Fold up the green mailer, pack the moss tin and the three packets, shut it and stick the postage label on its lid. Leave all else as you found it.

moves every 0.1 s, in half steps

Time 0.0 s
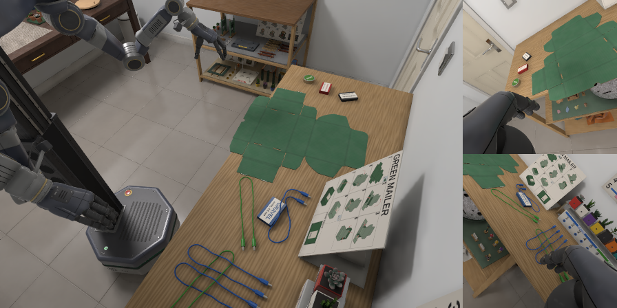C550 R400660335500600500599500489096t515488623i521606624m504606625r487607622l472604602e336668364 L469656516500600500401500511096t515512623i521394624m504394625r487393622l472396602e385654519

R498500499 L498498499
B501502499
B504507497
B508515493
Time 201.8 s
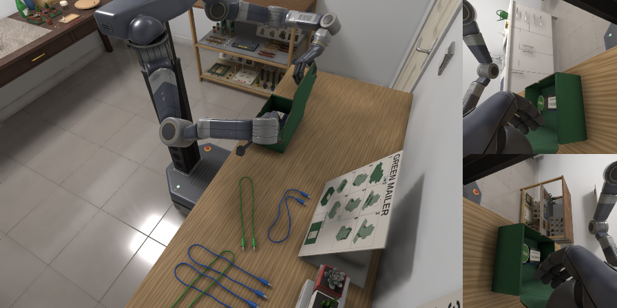C550 R532675416553582522463499593042t515518624i521575625m504575625r488576622l473577610e450654404 L571675489511582444598501520041t515481624i521425625m504425625r488424622l473422609e545646577

R529498529 L496498451
R512496524 L486498471
hold
R499498504
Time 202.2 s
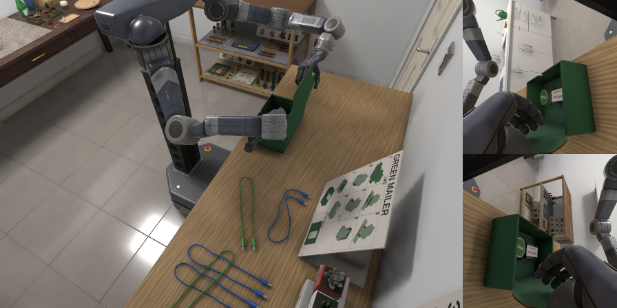C550 R536675419553582522463500593042t515518624i521575625m504575625r488576622l473577610e454654406 L570675482511582444598500520041t515482624i521425625m504425625r488424622l473422609e546645572

hold
hold
hold
hold
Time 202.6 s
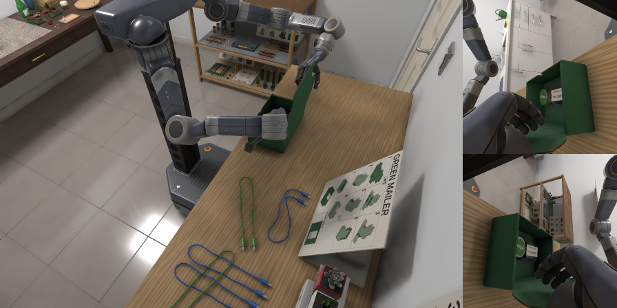C550 R537675419553582522463500593042t515518624i521575625m504575625r488576622l473577610e454654406 L571675482511582444598500520041t515482624i521425625m504425625r488424622l473422609e546645572

hold
hold
hold
R495500507498518499500 L491500501501482498500
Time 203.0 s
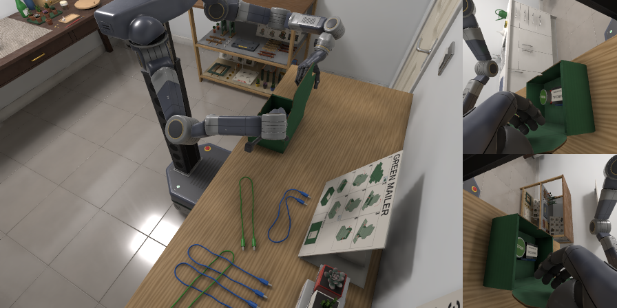C550 R537675420554582520465500594042t515518624i521575625m504575625r488576622l473577610e454654406 L571675482512582444598500522041t515482624i521425625m504425625r488424622l473422609e546645572

R492500514498538499500 L484500498501462498500e484518545
R489498522500546500500e451540504 L477498497500454500500e482518551
R488496523500544500500e455536506 L475496499498456499500e480518544
R491498527500544500500t499502500e461536512 L474498494498456499500t499499501e481516536
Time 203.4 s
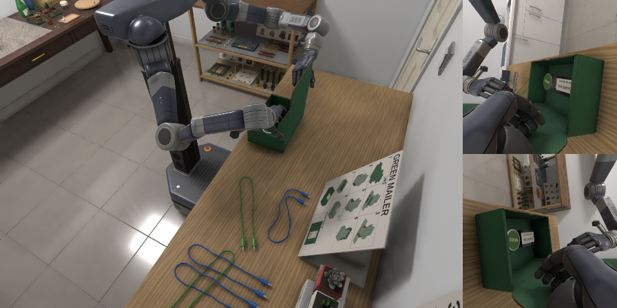C550 R535675423557582501498500600044t516516624i521575625m504575625r488576622l473577610e443662406 L567675482531582452585499553044t516484624i521425625m504425625r488424622l473422609e542649582

R497498529501544498500l499500499e467534517 L473500487500456500500l499500501e486508529
R500500537501544498500t499504500e475532518 L469498481500456500500t499495500i500502500r500506500l499501501e492500520
R503500542500544500500t499505500i500499500r500494500l499495500 L463498474500456500500t500488499i500504500m500501500e499494508
R508500551500544500500t500509499i500497500m500498500 L460500465500458500500t500482497i500507499m500503499l500499500e508490490
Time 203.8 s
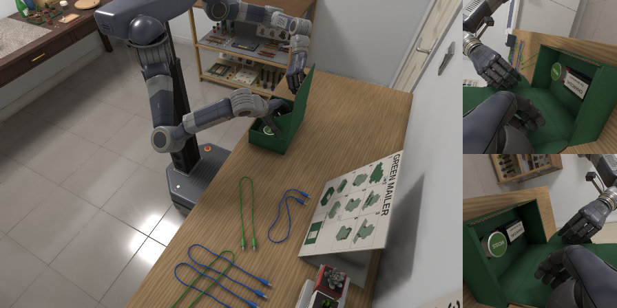C550 R535675430555582482531500595043t515517625i521575625m504575625r488573622l472575609e437670410 L561675478545582465562499578040t516481624i521428625m504426625r488429622l473423610e540650587

R515500555500540500500t500502500i499500500m499500500r500501500l500501500 L460500456498460499500t501483497i500506499l500499500e516484476
R520500558500526500500i500501500l500504500 L464498451498472499500t499503500i500496500m500499500r500495500
R522498554500514500500m500501500 L467498452498486499500t499507501l500501500
R512498535t500505499 L480498470t498509501
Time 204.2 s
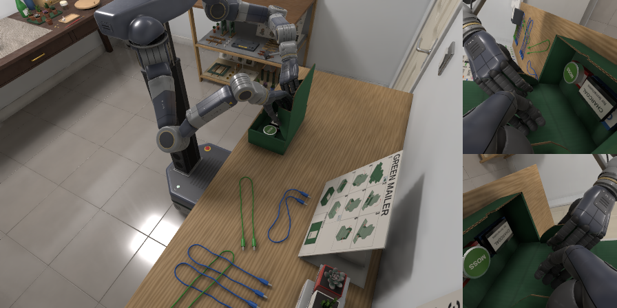C550 R539675440551582473548499588046t515515625i521575625m504575625r488576622l472577609e440672413 L555675468550582472548500588043t515484624i521426625m504426625r488425622l473422610e544648581

R503500514t500506499 Lm500499501
Rt500506499
Rt500506499 Lt500497500
Rt500506500 Lt500495500
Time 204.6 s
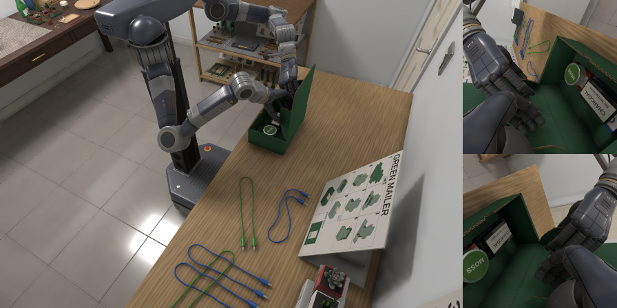C550 R539675441551582473548500588043t515517624i521575625m504575625r488576622l472577609e441672413 L554675468551582472548500588047t514487625i521425625m504425626r488425622l473423610e544648579

Lt500494500
Lt501494500
Lt501494500
Lt501494500
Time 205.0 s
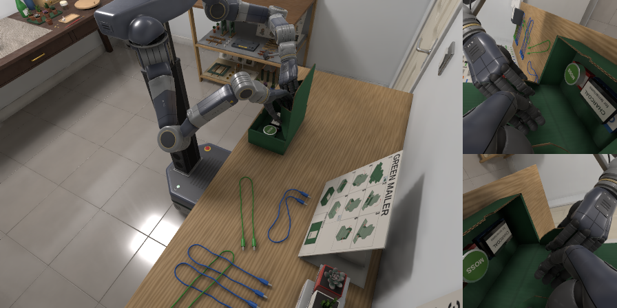C550 R539675441551582473548500588041t515519625i521575625m504575625r488576622l472577609e441672413 L555675468551582472548500588044t515484625i521425625m504425626r488425622l473423610e544648580

Lt501493500
hold
hold
Lt500495499
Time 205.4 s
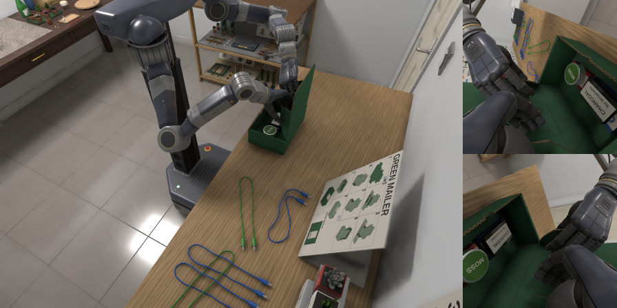C550 R539675441551582473548500588041t515519625i521575625m504575625r488576622l472577609e441672413 L555675468551582472548500588041t515482625i521425625m504425626r488425622l473423610e544648580

Rt499503499
L496500499
Rt499502499 L494500493t501496499
L493498491
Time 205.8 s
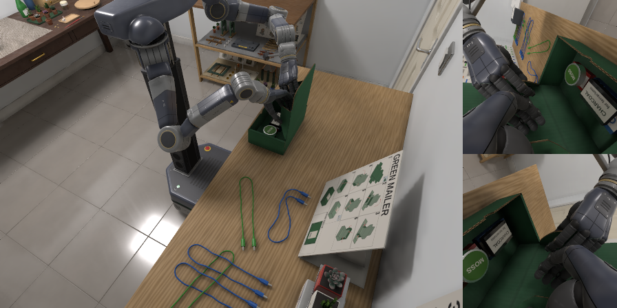C550 R539675441551582473548500588041t515519624i521575625m504575625r488576622l472577609e441672413 L554675467550582472548500588041t515481624i521425625m504425626r488425622l473423610e544648579

Rt499502500 L494498489
L495498491
hold
Lm499498500
Rm500502500
Rt500502500
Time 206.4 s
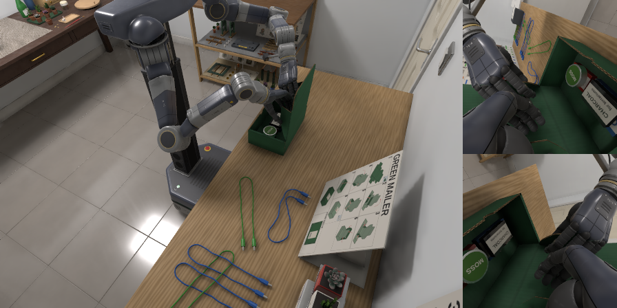C550 R539675440551582473548500588041t515519624i521575625m504574625r488576622l472577609e441672413 L554675466551582472548500588040t515481624i521425625m504426625r488425622l473423610e544648578

R492500488t500493500i500508500m500512500r500508500l500507500 L506498511t500505500i500492501m500488500r500492500l500492500
R479500461500502500500t500490500i500509500m499515500r500509500l501506500 L522498537t500509500i500491500m500485499r500490500l500490500
R465498441t500489500i500508500m500510500r500508500l501505500 L529498561500502500500t500510500i500492500m500490500e483498553
R458496438t500493500m500502500l500503500 L522496574t500508500m500498500
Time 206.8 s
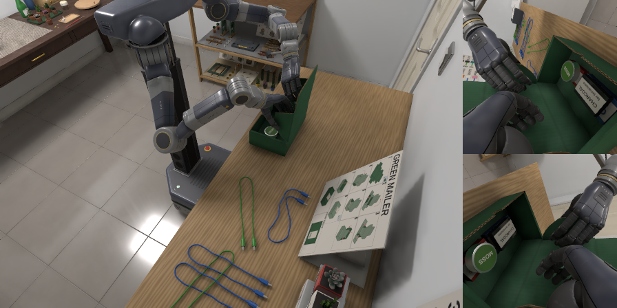C550 R536675433551582473548499587060t515510624i521583625m504587625r488584622l473584609e436673413 L558675473550582472549500587058t515488624i521417625m504413625r488416622l473413610e542648585

R443492449t500498500m500498500l499503500 L504490581t500503500m500502500
R419488465t500501500m500498500 L482486588
R408482476504504501500l500501500e438510510 L473482584500498504500
R414478478509508504500 L477476575499492514500
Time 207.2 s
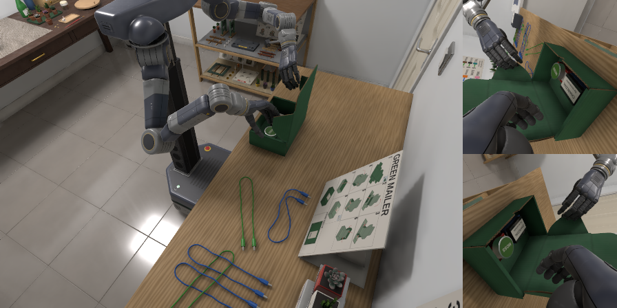C550 R520673424550582473549498587061t515508624i521584625m504585625r488585622l472587609e424676415 L556672491549582471548501587061t515491624i521416625m504415625r488415622l473412610e533650600

R438476477520512510500 L493474555496486526500
R470474477531516514500 L510474530495482535500e492492514
R494474476537518515500 L521476513495480539500e506488500
R503476477537520515500 L521476506494480541500e509492495
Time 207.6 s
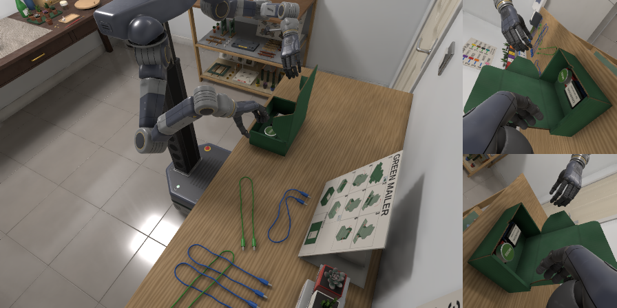C550 R511667420541590486559486579061t515509624i521584625m504585625r488585622l473587609e421674413 L556667499532591473535515592061t515491624i521416625m504415625r488415622l473412610e530649605

R502476479537522515500 L519476507493480540500e507496494
R502474479537522515500 L518474509493480538500
R503476482537520515500 L519476507493480538500
R506478481537520515500 L519480506493480538500
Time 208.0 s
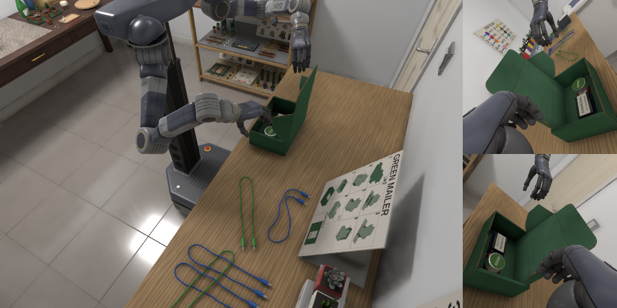C550 R512662416529595507573473563061t515509624i521584625m504585625r488585622l473587609e424670409 L560662501508595471514527595061t515491624i521416625m504415625r488415622l473412610e531648604

R507484481538520513500 L519486501493478538500
R509488482538520513500 L520488499493478538500
R510490485537520515500 L519490497491480538500
R513492488535522514500 L517494496491480539500e503504493
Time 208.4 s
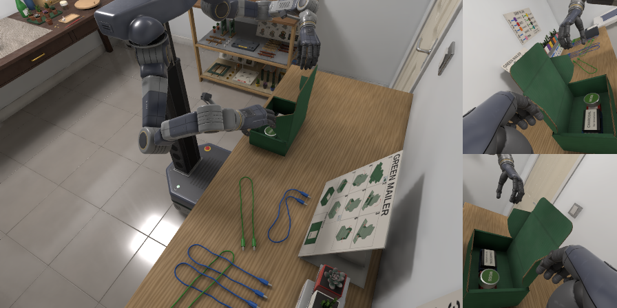C550 R514659412522593531584466542061t515509624i521584625m504585625r488585622l473587609e426668408 L564659500485593465490533594061t515491624i521416625m504415625r488415622l473412610e532649602

R515498489536522512500 L516500493493480540500
R517502490538520513500e506500500 L516502491493480538500
R520504493537520515500 L516504487491480538500
R522508494537520515500 L517508485491480538500
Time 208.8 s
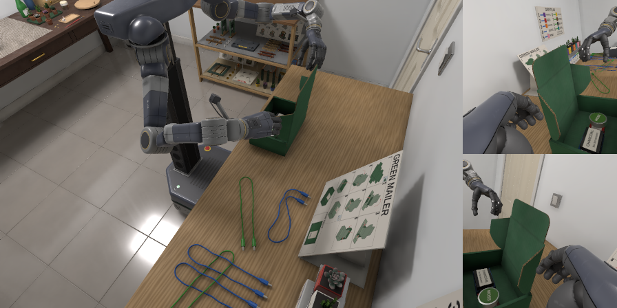C550 R518659411519583553593468518061t515509624i521584625m504585625r488585622l473587609e428668408 L567659498464582456466532588061t515491624i521416625m504415625r488415622l473412610e532651600

R521510496538520513500 L515510484493480538500
R521510496536522512500 L516512483493480538500
R523512496535522514500 L516512483493478538500
R523514496537520515500 L515512484493478538500e499512491
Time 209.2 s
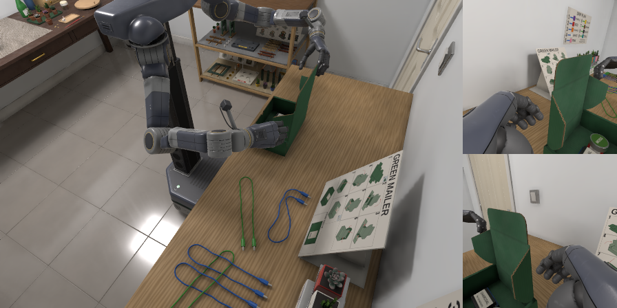C550 R524661410521567571597476494061t515509624i521584625m504585625r488585622l473587609e430671410 L570661493449567445444523580061t515491624i521416625m504415625r488415622l473412610e532656597

R522512498538520513500 L513512484493480538500e499510493
R520512497537520515500 L513512484491480538500
R520512497537520515500 L513512484491480538500
R522512498536522512500 L513512484493480538500
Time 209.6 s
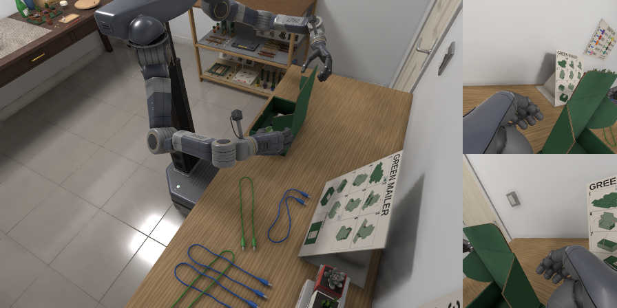C550 R529663410526547584596492475061t515509624i521584625m504585625r488585622l473587609e431674413 L573663489442547434428509569061t515491624i521416625m504415625r488415622l473412610e531659596

R515510500528516511500 L510510487495484528500
R506504500513508505500 L502504494497492514500
hold
hold
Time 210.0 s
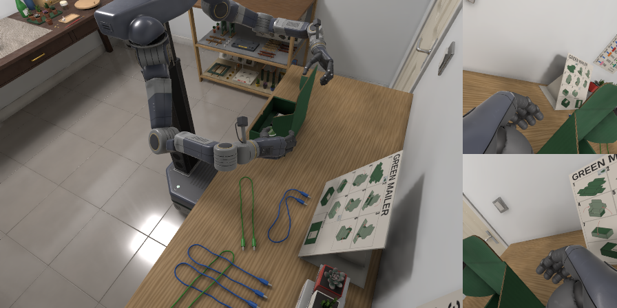C550 R532665410531537588594500467061t515509624i521584625m504585625r488585622l473587609e432676415 L575665487441537428423500563061t515491624i521416625m504415625r488415622l473412610e530661595

L497498501501500498500
R507500509501500498500 L497500490
R523500524503498497500e511498500 L496500473497500501500
R536500534505498498500 L495500459
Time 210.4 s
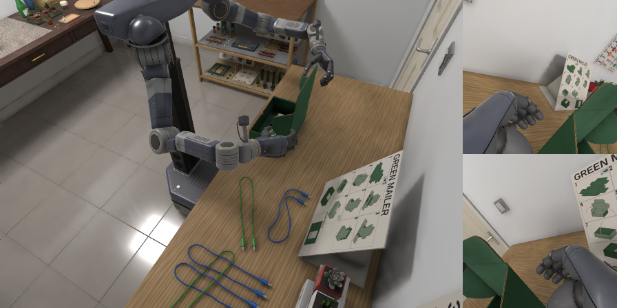C550 R534665412531536588595499467061t515509624i521584625m504585625r488585622l473587609e433676415 L575665484441537428423500564061t515491624i521416625m504415625r488415622l473412610e531661593

R542500536507498499500 L496500457497498501500e514498475
R533500541508500497500 L485500457495498502500e508504480
R520498547509500495500 L468500457491498507500e499516482
R517498550510500496500 L458498455487500510500e494524478
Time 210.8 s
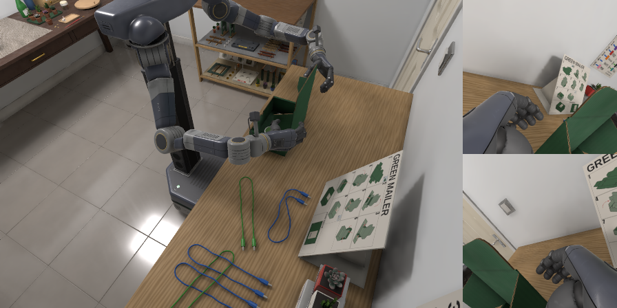C550 R541665419531531590595499468061t515509624i521584625m504585625r488585622l473587609e436678418 L573665475441533427422501563061t515491624i521416625m504415625r488415622l473412610e533663589

R520498547512500496500 L460498450486500509500t500499500e495526470
R517498537512500496500t501500500 L474498457488500508500
R510498517 L489500478
Rt502501500
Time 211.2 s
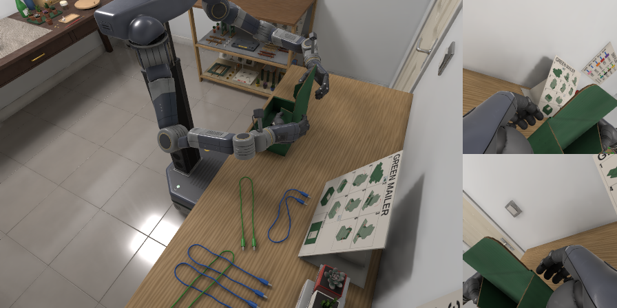C550 R545664428531522592595499468061t514508624i521584625m504585625r488585622l473587609e438680421 L566664466439523424422501563061t514491624i521416625m504415625r488415622l473412610e532667584

R497498501 L496498500
Lt501499500
L497498501
Lt501499501
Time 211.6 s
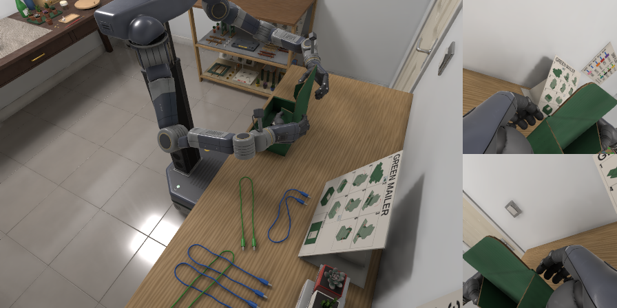C550 R545664428531522592595499468061t515509624i521584625m504585625r488585622l473587609e438680421 L566664466439523424422501563060t515491624i521416625m504415625r488415622l473412610e532667584

hold
Ri500496500m500497500r500497500l500497500 Li500503500m500503500r500503500l500502500
R497498503500502500500t500501500i500495500m500495500r500495500l500495500 L496498500500498500500t500501500i500505500m500505500r500505500l500504500
R494498504i500495500m500495500 L491498501500496500500t500502499
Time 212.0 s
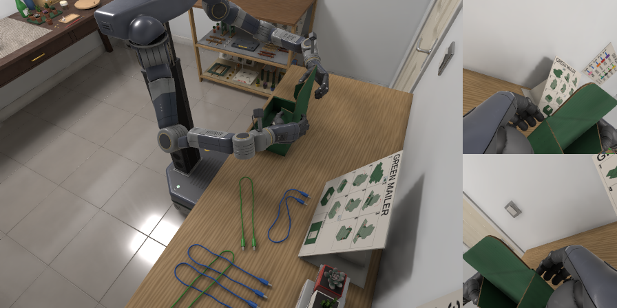C550 R545664428532522592595499468057t515509624i521580625m504581625r488582622l473583609e438680421 L566664466439523424422501562058t515492625i521419625m504419625r488418622l473416610e532667584

R493500506501504498500i500495500m500495500r500495500l500496500 L490500503i500505500m500505500r500505500l500503500
R493500508i500495500m500495500r500495500l500496500 L490500503498496499500i500505500m500505500r500505500l500503500
R493500508501504498500i500495500m500495500r500495500l500496500 L492500503i500505500m500505500r500505500l500503500
R493498506i500495500m500495500r500495500l500496500 L490498503497496501500i500505500m500505500r500505500l500503500
